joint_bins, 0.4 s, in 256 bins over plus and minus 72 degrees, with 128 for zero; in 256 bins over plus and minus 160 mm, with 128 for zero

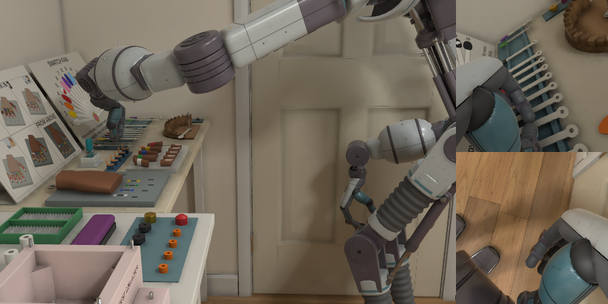R joints -9 13 -16 108 3 -75 8, 166 -155 446, -62 -13 -77, 75 17 -63, 37, tips 21 29 153, 30 87 155, 6 87 154. L joints 74 53 -55 71 99 -57 -54, 802 410 797, 2 -2 -100, -57 82 -3, 0, tips 24 -45 134, 27 -69 136, 9 -54 86. Torso joints 464. Base. Camera -383 1488 1204, 55 -79 -28, -82 -57 -2

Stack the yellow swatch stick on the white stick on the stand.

128 128 128 128 128 128 128 79 128 128 128 128 128 128 128 128 128 130 136 128 147 117 132 155 0 128 128 128 128 128 128 128 128 128 128 128 128 128
